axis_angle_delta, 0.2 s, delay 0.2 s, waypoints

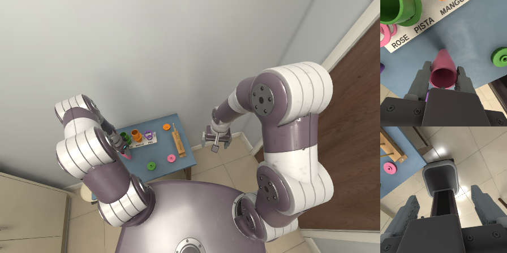R 341 -78 290, 0 0 -100, 0 -100 0, 94. L 344 424 104, 0 0 -100, -36 -93 0, 44. Base. Camera 14 9 913, 56 5 -83, 9 -100 0

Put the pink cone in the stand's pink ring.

right position: 0.0 0.0 0.0; rotation: 0.71 -0.70 -0.02 0.1
left position: 1.8 2.3 7.4; rotation: 0.71 0.18 -0.68 0.8; gripper: 3.8
base: 0.0 0.0 0.0
